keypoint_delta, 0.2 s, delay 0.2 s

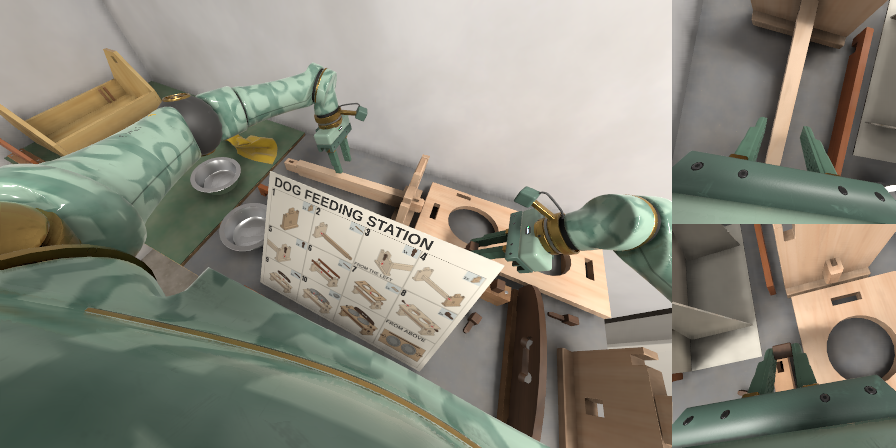R 307 442 217, -45 86 23, 46 0 89, 23. L 20 460 505, 28 95 -17, -46 -2 -89, 48. Base. Camera 574, 0 84 54, 100 0 0

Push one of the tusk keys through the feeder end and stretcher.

R467482580513501519492501479 L500500500 B500500500
